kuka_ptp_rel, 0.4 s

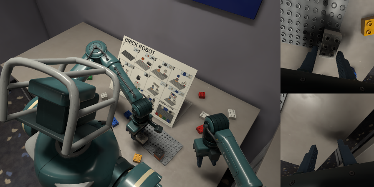R joints 96 69 -87 123 -81 107 9, 340 -306 83, -13 -14 -98, 72 -70 0, 46. L joints 108 8 -101 117 104 -82 11, 288 -5 43, 0 13 -99, -100 7 1, 42. Torso joints 260. Base. Camera -72 -341 856, 50 44 -74, 64 -76 -2

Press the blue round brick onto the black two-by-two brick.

R: PTP_REL {A1 0.68, A2 -2.60, A3 0.82, A4 1.34, A5 2.30, A6 0.70, A7 4.58}
L: PTP_REL {A1 1.50, A2 0.70, A3 2.17, A4 -0.25, A5 2.34, A6 -1.78, A7 -0.74}
